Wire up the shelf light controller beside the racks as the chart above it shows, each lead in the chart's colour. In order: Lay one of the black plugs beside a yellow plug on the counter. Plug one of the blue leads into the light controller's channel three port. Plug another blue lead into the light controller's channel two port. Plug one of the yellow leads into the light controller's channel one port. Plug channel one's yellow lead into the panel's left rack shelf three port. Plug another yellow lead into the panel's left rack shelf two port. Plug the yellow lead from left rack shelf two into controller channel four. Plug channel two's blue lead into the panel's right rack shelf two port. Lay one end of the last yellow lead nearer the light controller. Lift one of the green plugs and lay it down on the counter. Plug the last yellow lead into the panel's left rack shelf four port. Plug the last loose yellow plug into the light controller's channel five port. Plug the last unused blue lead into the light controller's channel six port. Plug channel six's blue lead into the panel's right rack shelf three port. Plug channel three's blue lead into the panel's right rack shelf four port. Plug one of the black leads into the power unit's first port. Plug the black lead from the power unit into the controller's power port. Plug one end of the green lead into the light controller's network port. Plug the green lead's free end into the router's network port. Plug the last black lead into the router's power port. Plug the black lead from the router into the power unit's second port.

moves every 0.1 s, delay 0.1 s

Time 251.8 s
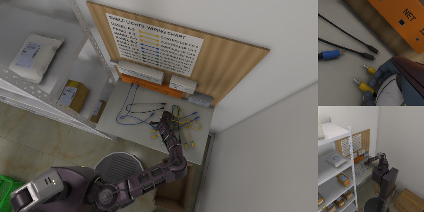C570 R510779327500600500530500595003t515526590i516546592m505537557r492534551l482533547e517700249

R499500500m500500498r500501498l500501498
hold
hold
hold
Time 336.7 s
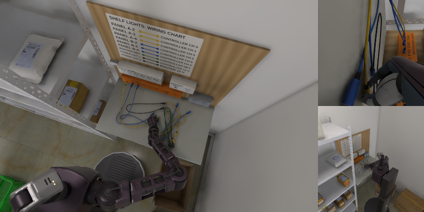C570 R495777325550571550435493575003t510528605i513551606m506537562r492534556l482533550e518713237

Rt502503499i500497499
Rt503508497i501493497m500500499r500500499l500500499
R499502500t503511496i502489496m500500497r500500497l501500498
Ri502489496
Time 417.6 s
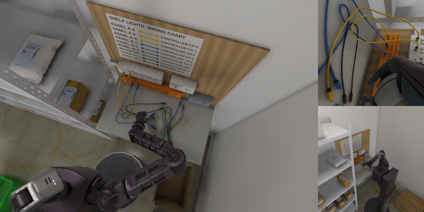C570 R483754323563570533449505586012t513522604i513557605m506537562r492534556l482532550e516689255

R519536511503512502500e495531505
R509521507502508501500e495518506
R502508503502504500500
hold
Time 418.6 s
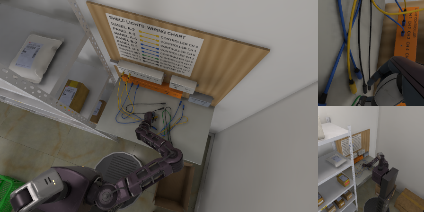C570 R493770327567570525465500594012t513522604i513557605m506537562r492534556l482532550e514701256

hold
R499499500
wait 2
R498508500503500502500
R497516499506500504500
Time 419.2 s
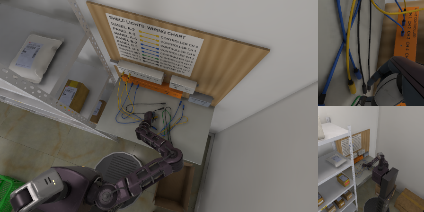C570 R493769328567570526465500594012t513522604i513557605m506537562r492534556l482532550e514701256

R498518499
R499513499
R499510500501500500500
R498507500
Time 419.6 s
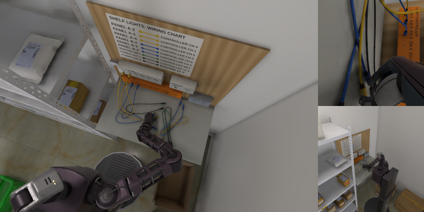C570 R492776328564571529465494593012t513522604i513557605m506537562r492534556l482532550e514706256

R499504500
hold
hold
hold
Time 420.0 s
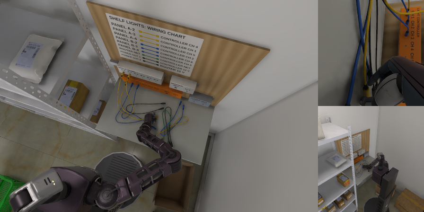C570 R492777328564571530465493593012t511522604i512557605m506537562r492534556l482532550e513708256

R500502500t502500501
Rt502504500i501495500
R499503500t502505500
Rt502506500i501495500
Ri500495500
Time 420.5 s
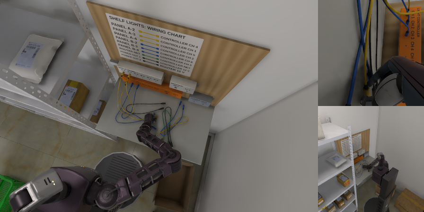C570 R492777328564571530465493593009t510524604i513553605m506537562r492534556l482532550e513708256

Rt502505500i500495500
R500502499t503506500i501494500
Rt503506500i501493500
Rt503503499i501495498
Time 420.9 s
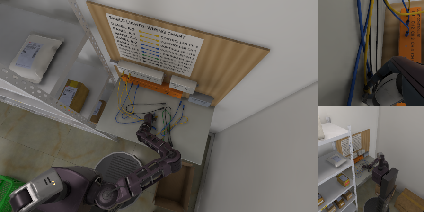C570 R492777328564570530465493593003t510528605i513550606m506537562r492534556l482532550e513708256

Rt503507497i502490496m500500498r500500498l500501499
Rt503508497i502489496m500500497l500500498
Rt503510497i502489496r500500497l501500498
R500500499m500500497l501500498
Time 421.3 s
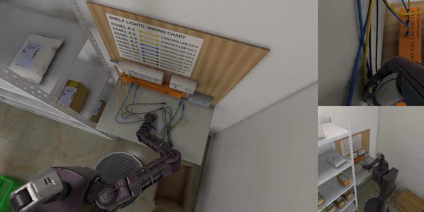C570 R492777328564570530465493593001t511529604i513549606m506537560r492534554l482533549e513708256

R500498499r500500498l501500498
R500497499
Rt501508498i501491497m500500497r500500498l500500498
Rt501505499i501494499r500500498
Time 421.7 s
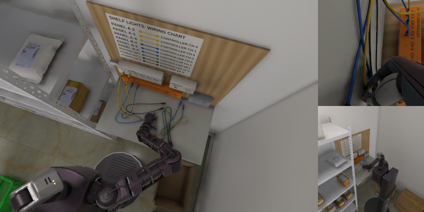C570 R492777328564571530465493593001t511529604i514548606m506537558r492534552l483533547e513708255

Rm500500499r500501498l500501499
Rt501506498i501494498l500501500
R499498500
R499496500
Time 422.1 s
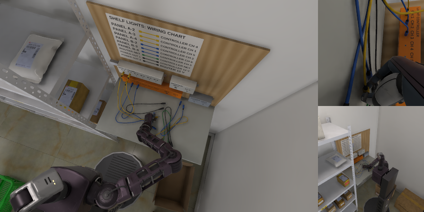C570 R492777328564571529465493593002t511528605i514548606m506537556r492534550l482533545e513708255

R498492501500497500500e502492499
R496489502499492500500
R492484507499487499500
R488479513498483499500
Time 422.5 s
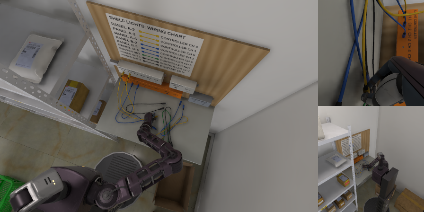C570 R492774328563571532460493592002t511528604i513548606m506537556r492534550l482534545e514705255

R483475521498480499500
R478474528498479500500
R474477534498480500500e490477522
R473479538499480500500t500507498i501493498m500500501r499500501e486476527
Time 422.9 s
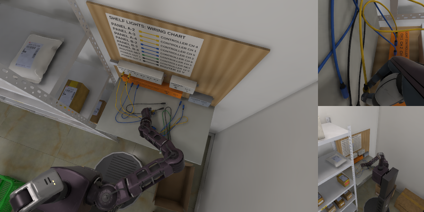C570 R486765337553571545438496579002t511528604i513548606m506537556r492534550l482534545e514697257

R474481540499479499500i501494498
R477484540498480499500i501493498
R481487540498480500500t501508498i501492497m500500499r500501499
R486489539498480500500t501509498i501491497
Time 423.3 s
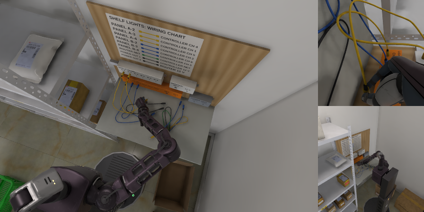C570 R476758353540572557419499559002t510528604i513548606m506537557r491534551l482534546e507688269

R493493532499482500500t502510498m500500498r500501498l500501499
R498495523499486500500t502510497i502491497m500500498
R500498513499491500500l500501498
Ri502490497r500500499
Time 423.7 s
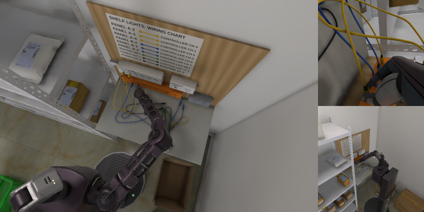C570 R472755367525573563407500537001t510529605i513548606m506537555r491535549l482535545e498685278

Rt501507498i500493498
Rt501505499i500494498m500500501r500500501l500499501
hold
Rt502506499m500500502l501499502
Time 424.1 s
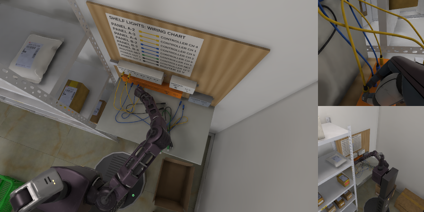C570 R473755368523574564406500534001t510529604i513548606m506537554r492535548l482535544e497685280

Rr500499501
hold
R499500500501501500500t501508498i501493498
R498500500501502499500
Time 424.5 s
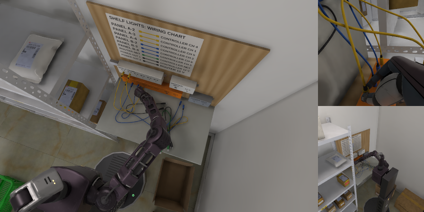C570 R473755368523574564406500534002t511528605i513548606m506537556r492535550l482534545e497685280

R498500500501503499500r500501500
R498499501r500501499
R499499501m500500499l500500499
R500499501
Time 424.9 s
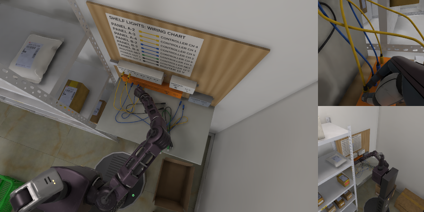C570 R472755368526573564407500537001t510529605i513548606m506537556r492535550l482534546e497685280

R500499501500499500500
R500500502
R500500502500498500500
R500499503500497500500
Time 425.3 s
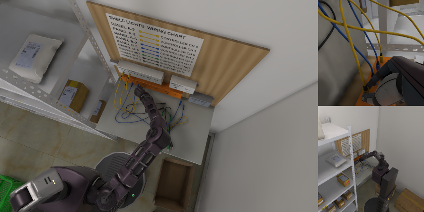C570 R473755369525573564407500536001t510529605i513548606m506537556r492535549l482534545e497686280

R501499503501497499500
R501499504501497499500t501509497i501492497
R501500503500497500500t501510497i502491497l500501500
Rt501512496i502489496m500500498r500500499l500501499
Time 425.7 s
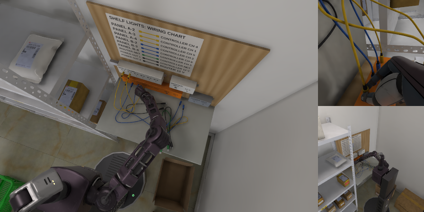C570 R473755370523572565405500533001t511529605i513548606m506537556r492535549l482534545e496686281

R500500502t500513496i502488496r500501498
Rt500514495i502487495l500501499
Rt500515495i502485495
Rt500517493i502483493l500500499
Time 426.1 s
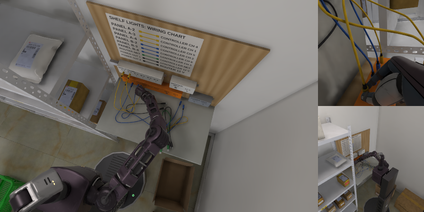C570 R473755370521573565405500531001t512529605i514548606m506537554r492536548l482535544e496687281

R499499502t501522491i503478490
R500499503t502523490i505477489m500501499
R500499504
R501499505501499499500
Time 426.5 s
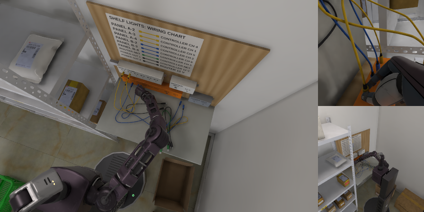C570 R473755370521573565405500531000t512530604i514548606m506537553r492536547l482535543e496687281

R502500506500496500500
R503500507500493500500t501522491
R504500509500491500500
R505500510501491499500
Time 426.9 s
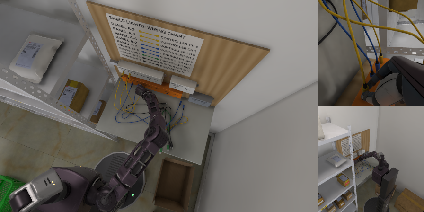C570 R474755372518573566403500526000t513530604i513548606m506538553r492536547l482535543e494688282

R505500511501493499500
R504501511500496500500
R503500509
R503501508501501499500t501522491
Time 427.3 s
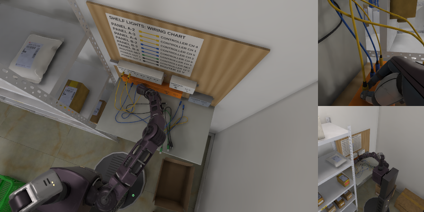C570 R475755373511573567401500516000t515530604i513548606m506538553r492536547l482535543e492691284

R500502505501507499500e505500497
R498502502501513500500
R496502499500516500500
R495501497500515500500
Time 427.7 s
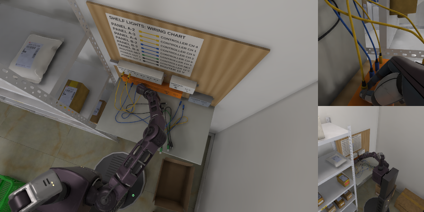C570 R475754373516573567403500524000t516531604i513548606m506538553r492536547l482535543e494690283

R496501497500509500500
hold
hold
Rt501517493i503482492
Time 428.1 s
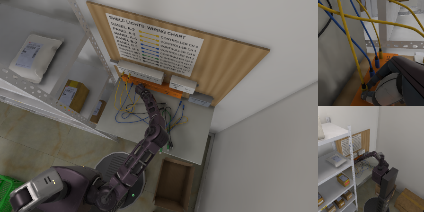C570 R474755373525572564407500537000t513530604i513548606m506538553r492536547l482535543e495687282

Rt501506498i501494498
Rt500499500i499501500
Rt500497500i497503500
Rt501495500i499504500
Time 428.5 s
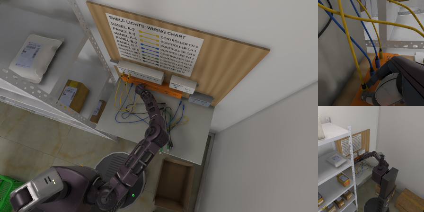C570 R474755372525573564407500537002t512529605i514549606m506538553r492536547l482535543e495687282

Rt501492500i499509499m500498503r500499503l500499503
Ri499507499m500499503
Rt500497500i500504500m499500505r500497504l501499505
Rm499500503r500498503l500500503
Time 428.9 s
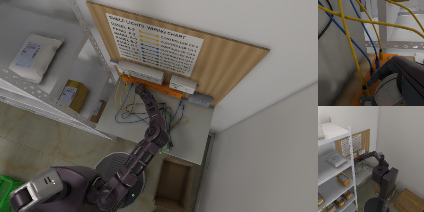C570 R474755372525573564407500537012t513522605i513556605m506537555r492535550l481534545e495687282

Rt500501500i500499500m500498504r500499503
R498498499m500499504r500500502l500500501
R498494497m500499503r500500502l500500501
R497489493500501499500r500500502l501499502
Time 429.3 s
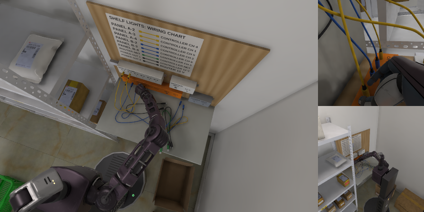C570 R474755372525573564407500537012t513521605i513557606m505536560r492534553l481534548e495687282

R496485487500503499500m500501501
R496485480500506500500m500501501
R500487468501511500500
R505492457501515499500
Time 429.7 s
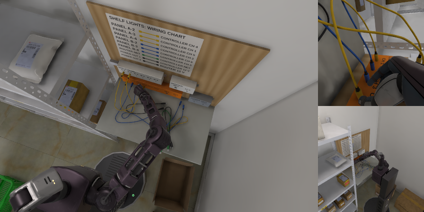C570 R473750368528572563409500540012t513522605i513557605m505536561r492533555l482533550e497680279

R512501452501517499500m500500501
R517512454500517500500e528513468
R520523458500516500500e528531468
R522530462500516499500e525542468
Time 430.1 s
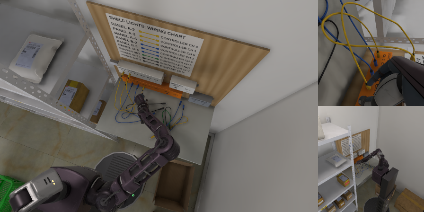C570 R477750350541571556420500559012t513522605i513557605m505536562r492533555l482533550e508679267

R522535467500517499500
R520538472501518499500
R513532483501515499500
R506524491501511500500
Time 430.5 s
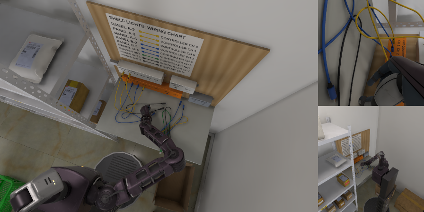C570 R487763336554571546435500576012t513522605i513557605m505536562r492533555l482533550e515694256

R501512497500506500500
hold
hold
hold
